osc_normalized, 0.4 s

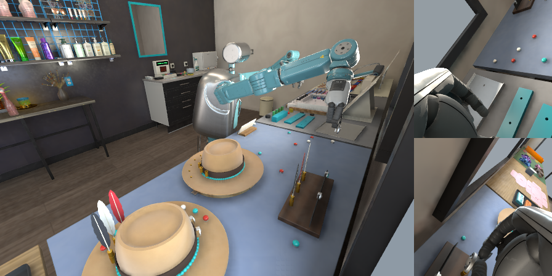R 507 -691 1082, 10 -4 -99, -49 -87 -1, 0, tips 18 35 106, 19 55 108, 7 45 63. L 559 162 1040, -4 -2 -100, -51 86 0, 20, tips 15 -23 124, 15 -71 125, 7 -44 74. Base. Camera 260 -1277 1320, -23 87 -44, 97 22 -6

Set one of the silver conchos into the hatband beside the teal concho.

[0.000, 0.000, 0.000, 0.000, 0.000, 0.000, 1.00, 0.000, 0.000, 0.000, 0.000, 0.000, 0.000, 0.000, 0.000, 0.000, 0.000, 0.000, 0.000, 0.000, 0.000, 0.000, 0.58, 0.000, 0.000, 0.000, 0.000, 0.000, 0.000, 0.000, 0.000, 0.000, 0.000, 0.000, -0.092]
